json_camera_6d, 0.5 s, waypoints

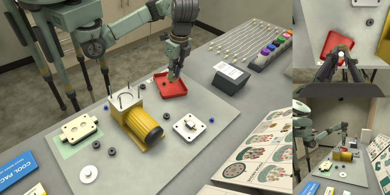R 109 -100 706, -2 67 74, -76 47 -45, 16. Base. Camera 574, 2 -67 -74
{"arm": {"position": [0.109, -0.100, 0.706], "rotation": [0.647, 0.574, -0.502, -0.762, 0.468, -0.447], "gripper": 0.016}, "base": [0.000, 0.000, 0.000]}

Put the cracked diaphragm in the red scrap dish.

{"arm": {"position": [0.119, -0.074, 0.746], "rotation": [0.647, 0.572, -0.504, -0.762, 0.469, -0.446], "gripper": 0.006}, "base": [0.000, 0.000, 0.000]}
